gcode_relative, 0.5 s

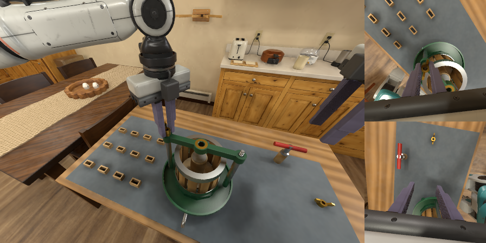R 381 -330 314, 0 0 -100, -95 31 0, 56. L 414 56 266, 0 0 -100, 65 -76 0, 20. Base. Head 2 41. Camera 155 2 527, 75 2 -66, 3 -100 0

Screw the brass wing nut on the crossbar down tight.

T2 G91 G1 X-0.1 Y-0.2 Z0.5 A0.0 B0.0 C-1.6 S33.8
